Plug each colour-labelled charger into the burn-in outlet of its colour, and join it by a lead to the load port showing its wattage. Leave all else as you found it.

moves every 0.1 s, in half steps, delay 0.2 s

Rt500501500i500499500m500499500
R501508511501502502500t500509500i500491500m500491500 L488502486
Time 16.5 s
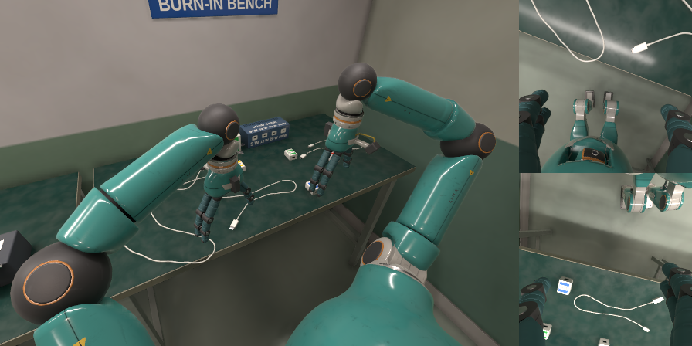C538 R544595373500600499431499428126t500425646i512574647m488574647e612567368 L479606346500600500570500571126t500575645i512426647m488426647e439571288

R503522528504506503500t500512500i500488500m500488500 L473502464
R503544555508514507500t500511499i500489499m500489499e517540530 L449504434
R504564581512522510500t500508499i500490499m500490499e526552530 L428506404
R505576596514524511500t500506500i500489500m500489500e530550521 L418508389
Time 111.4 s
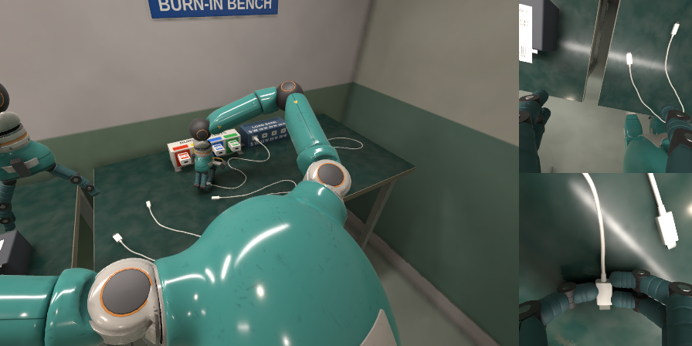C538 R450649424500600500473500404011t500484628i512512629m488512630e520569439 L388593340500600500579500561126t500575645i512426647m488426647e372570276

R506402513502534499500e521452483
R512424519501560497500e521456483
R512466530499578498500
R502504548498582496500
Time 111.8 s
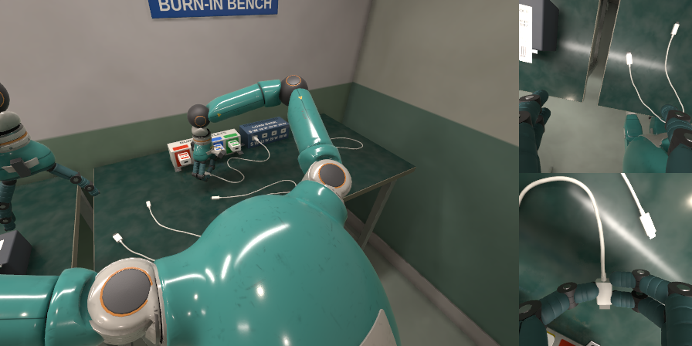C538 R451633426500600501456501410011t500484629i512512630m488512630e524561436 L388593340500600500579500561126t500575645i512426647m488426647e372570276

R487524564499572498500
R482530558499544498500
R480524541500516500500
R488514521
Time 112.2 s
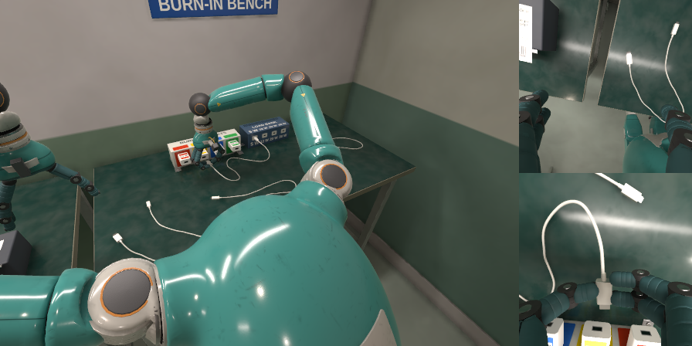C538 R451634437502600500415501447011t500484629i512512630m488512630e522563437 L388593340500600500579500561126t500575645i512426647m488426647e372570276

hold
hold
R500500500
hold
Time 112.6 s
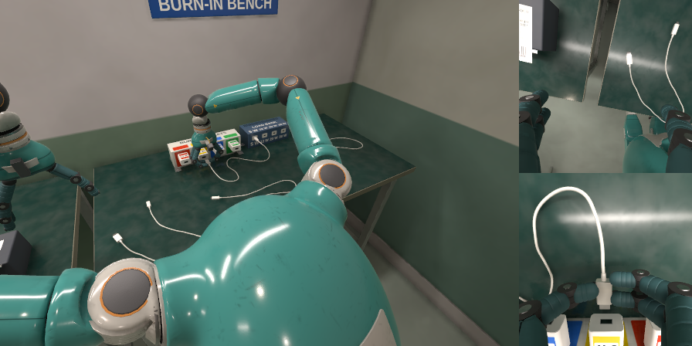C538 R449637441502600500414502449011t500484629i512512630m488512630e521564437 L388593340500600500579500561126t500575645i512426647m488426647e372570276

R495500507
R489500514502502499500
R487500515
R490500512499502498500
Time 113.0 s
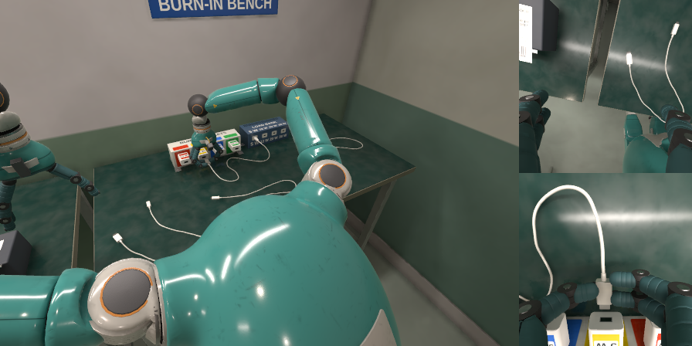C538 R448637442502600500414502450011t500484629i512512630m488512630e519565437 L388593340500600500579500561126t500575645i512426647m488426647e372570276

R494500510
R494500510
R495500512
R493500513
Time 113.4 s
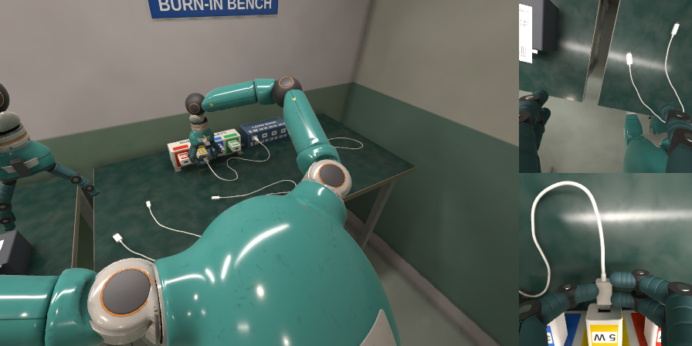C538 R446637445503600500413502451011t500484629i512512630m488512630e517566437 L388593340500600500579500561126t500575645i512426647m488426647e372570276

R495500512
hold
hold
R493500513
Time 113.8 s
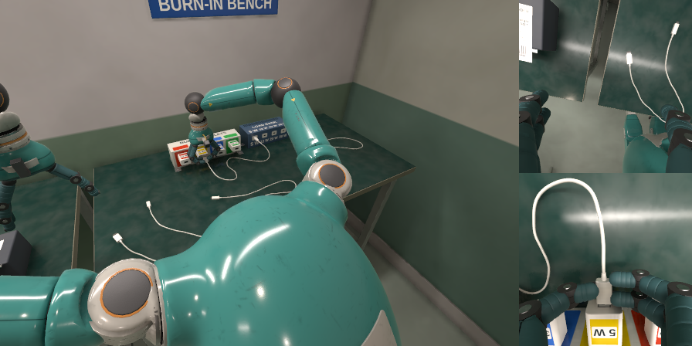C538 R446637446503600500413503450010t500484629i512512630m488512630e517566437 L389593340500600500579500561126t500575645i512426647m488426647e372570276

R490500516
R487502520
R489502519
R490500521
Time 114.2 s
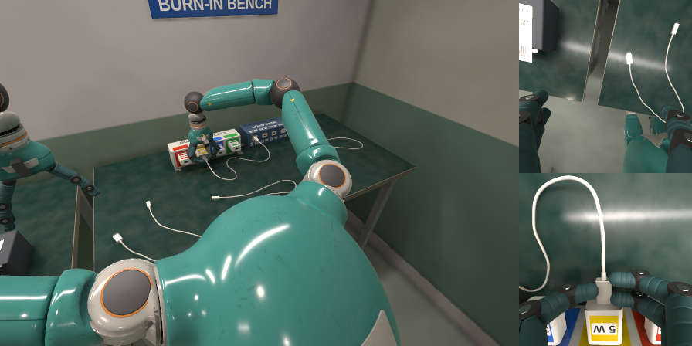C538 R445637447503600500413503450010t500484629i512512630m488511630e515567437 L389593340500600500579500561126t500575645i512426647m488426647e372570276

hold
R495500512
R499500503
R499500503
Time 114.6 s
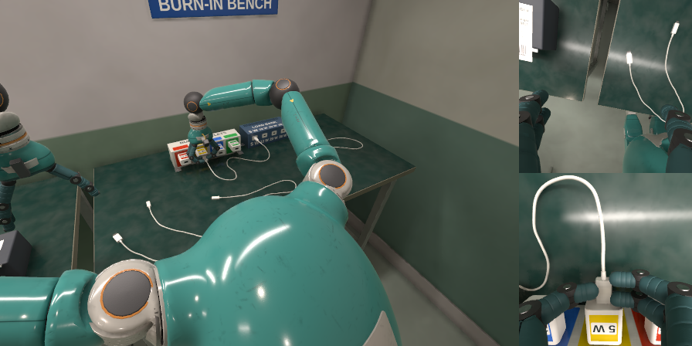C538 R445637447503600500413503450010t500484629i512512630m488511630e515567436 L389593340500600500579500561126t500575645i512426647m488426647e372570276

R499500503
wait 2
R498500501
R500500500t500510495i500492496m500492496
Rt500504498i500497499m500497499
Rt500499500i500501500m500501500
Rt500498500i500502500m500502500
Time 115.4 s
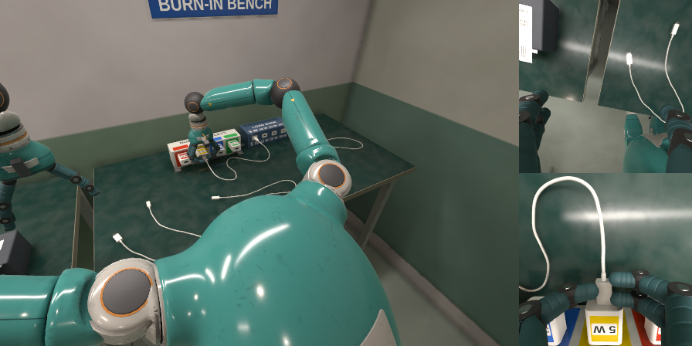C538 R445637447503600500413502450011t500484629i512512631m488512630e516566437 L388593340500600500579500561126t500575645i512426647m488426647e372570276

Rt500497500i500503500m500503500
Rt500496500i500504500m500504500
Rt500496500i500506500m500506500
Rt500499500i500504500m500507500
Rm500506500
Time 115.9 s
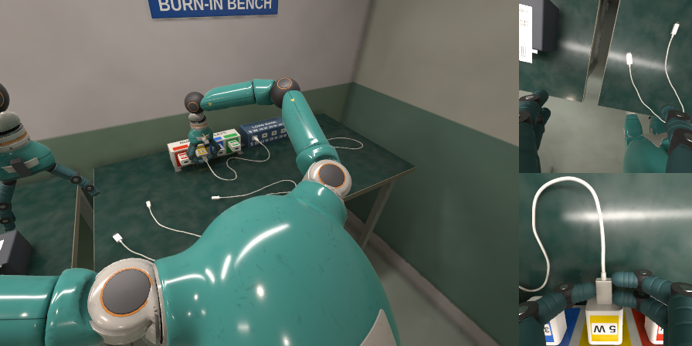C538 R445637447503600500413502451019t500480629i512516631m488515630e516566437 L388593340500600500579500561126t500575645i512426647m488426647e372570276

R504484494
R512464487502498499500t500498500i500502500
R547450492503482501500i500503500
R589450503501460502500e592474505
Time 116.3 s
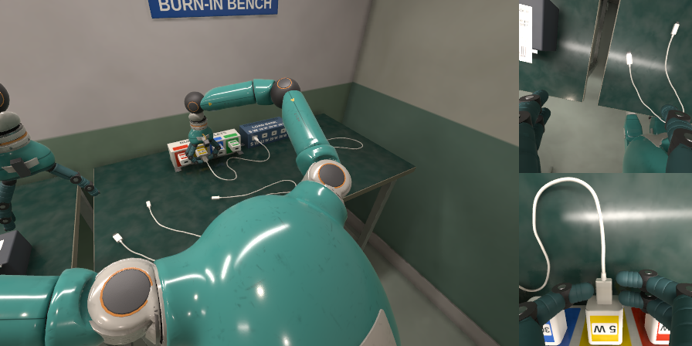C538 R446634446503600500413503450024t500479629i512519631m488522630e518565436 L388593340500600500579500561126t500575645i512426647m488426647e372570276

R618470522500444500500e619492510
R627494535500434500500e627510508
R629510543500432500500
R627512544500432500500
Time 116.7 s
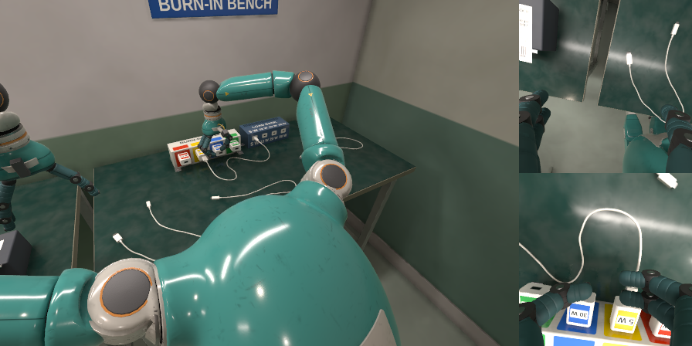C538 R462627447502600501428502430027t500477629i512522631m488522630e534562437 L388593340500600500579500561126t500575645i512426647m488426647e372570276

R629512543501432497500
R629510543501430497500
R629510543499430498500
R627512544499432498500
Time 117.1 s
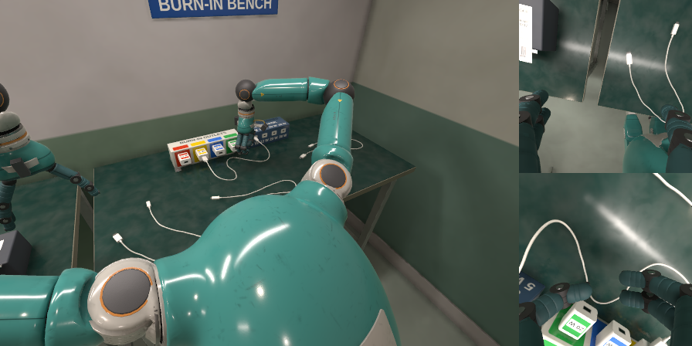C538 R493629456501600501477502403028t500477629i512522631m488522630e567570435 L388593340500600500579500561126t500575645i512426647m488426647e372570276

R627512544501430497500
R627512544501430497500
R629510543501430497500
R626510542501432497500
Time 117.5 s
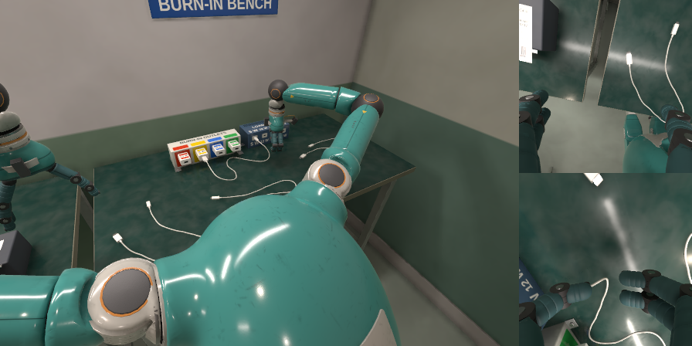C538 R521632465500600501528500404028t500477629i512522631m488522630e587578426 L388593340500600500579500561126t500575645i512426647m488426647e372570276

R605510535501444497500e543524465
R575506525501458497500e527520478
R538502514502476499500
R513502504
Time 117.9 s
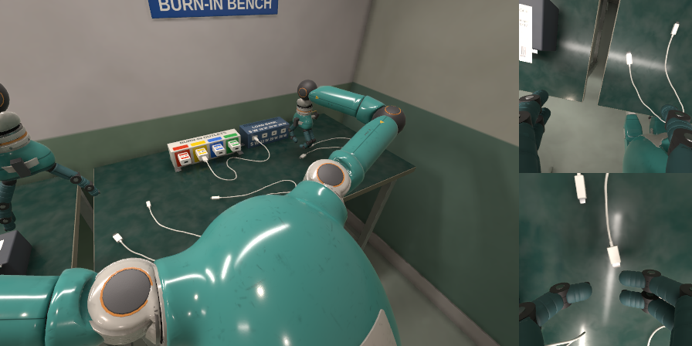C538 R545635473500600500566500425028t500477629i512522631m488522630e596582419 L389593340500600500579500561126t500575645i512426647m488426647e372570276

R501502502499498498500
hold
hold
R499516494500498500500
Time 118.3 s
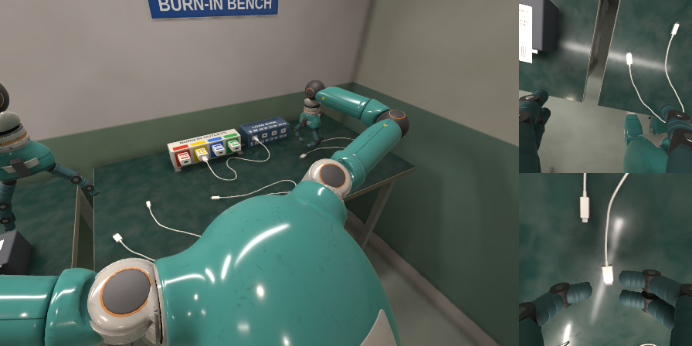C538 R548635474501600500572500430028t500477629i512522631m488522630e597583418 L388593340500600500579500561126t500575645i512426647m488426647e372570276

R496534488498496501500
R497544486498496501500
R496548488498496501500
R498546492498496501500
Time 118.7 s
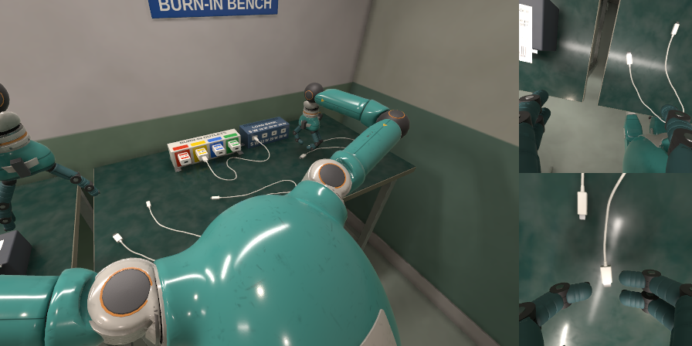C538 R548640473501600499573499432028t500477629i512522631m488522630e597583417 L388593340500600500579500561126t500575645i512426647m488426647e372570276

R498540496
R499528498
R500520500
R500510500
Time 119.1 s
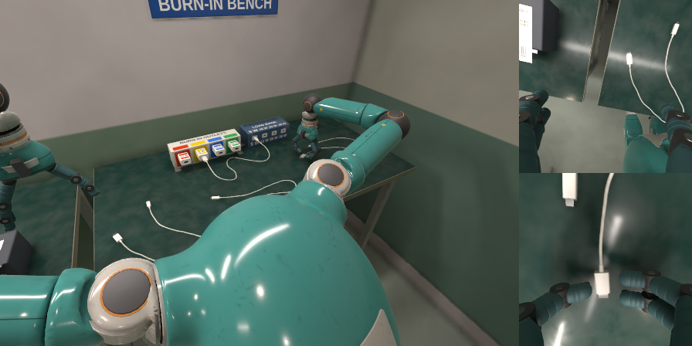C538 R548649471500600499574499433028t500477629i512522631m488522630e598583417 L388593340500600500579500561126t500575645i512426647m488426647e372570276

hold
hold
R502502504
R505502506m500499501
R505502506
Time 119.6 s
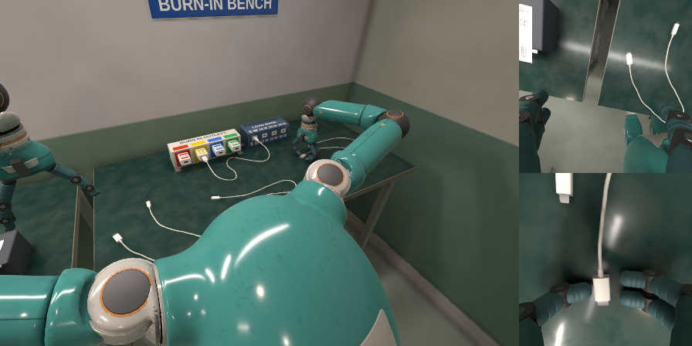C538 R548650471500600499574499433028t500477629i512522630m488522630e597583418 L388593340500600500579500561126t500575645i512426647m488426647e372570276

Rt500505501i500496501m500496501
Rm500495500
Rt500504500i500495500m500495500
Rt500503500i500495500m500495500
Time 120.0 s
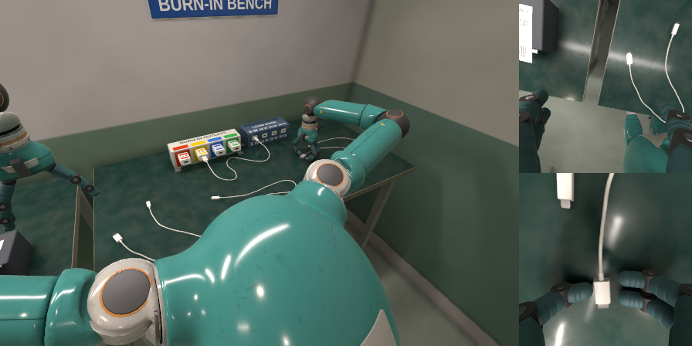C538 R549650472500600499574499433023t500480630i512520630m488520631e597583418 L388593340500600500579500561126t500575645i512426647m488426647e372570276

Ri500495500m500495500
Rt500503500i500495500m500495500
Rt500501500i500495500m500495500
Rt500501499i500499499m500499499
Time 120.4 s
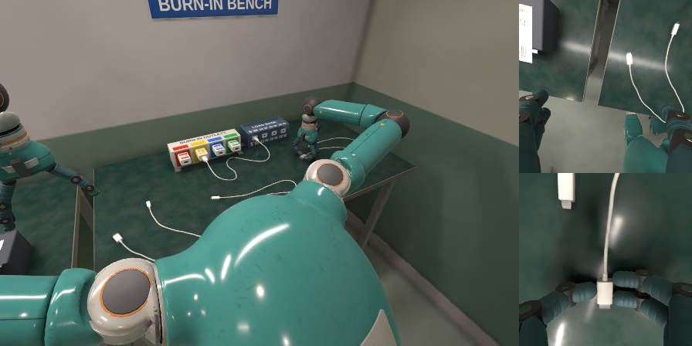C538 R548650472500600499574499433014t500483630i512514630m488514631e597583418 L388593340500600500579500561126t500575645i512426647m488426647e372570276

Rt500507496i500495497m500495497
Rt500512493i500491495m500491495
R500500500t500513492i500490495m500490495
R500486500t500512493
R500466500500504500500i500490495
